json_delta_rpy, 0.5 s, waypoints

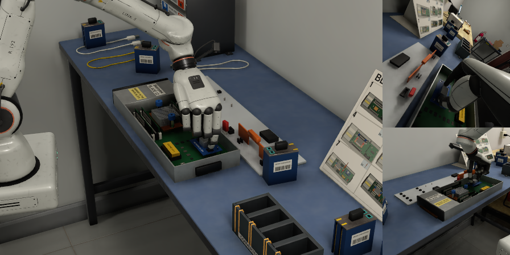R 594 -38 926, 0 -1 -100, 23 -97 1, 21, tips 22 37 176, 21 97 179, 9 62 102, -14 57 93, -31 56 83. Base. Camera 286 -1494 1805, 16 86 -49, 98 -19 -2

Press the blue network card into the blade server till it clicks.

{"arm": {"position": {"x": 2.2, "y": 1.2, "z": 27.9}, "rotation": {"roll": -0.3, "pitch": -0.3, "yaw": 2.3}, "grip": 0.07, "thumb": {"thumb_x": 0.1, "thumb_y": 8.1, "thumb_z": -0.3}, "index": {"index_x": 0.9, "index_y": -10.0, "index_z": -0.7}, "middle": {"middle_x": -0.1, "middle_y": 0.2, "middle_z": 3.2}, "ring": {"ring_x": -0.1, "ring_y": 0.1, "ring_z": 0.3}, "little": {"little_x": 1.0, "little_y": 0.0, "little_z": 1.4}}}
